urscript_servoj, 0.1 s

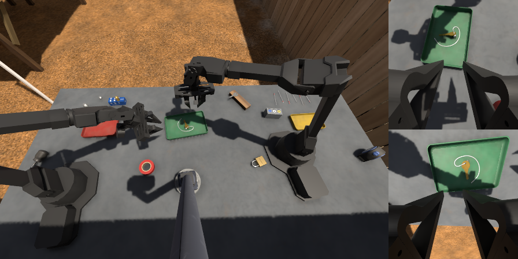R joints 60 21 80 -1 78 60, 295 -70 990, 3 2 -100, 0 100 2, 30. L joints 61 -1 126 27 22 135, 233 88 958, 13 -59 -80, -99 -14 -6, 30. Camera -96 -10 1509, 46 -7 -88, -16 -99 0
servoj([1.0454, 0.3606, 1.3928, -0.0119, 1.3549, 1.0431]) # right
rq_move(139) # right
servoj([1.0635, -0.0257, 2.1944, 0.4747, 0.3807, 2.3619]) # left
rq_move(139) # left

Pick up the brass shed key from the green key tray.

servoj([1.0957, 0.4723, 1.3170, -0.0665, 1.3477, 0.9420]) # right
servoj([1.0873, 0.0048, 2.1886, 0.4493, 0.3663, 2.3975]) # left
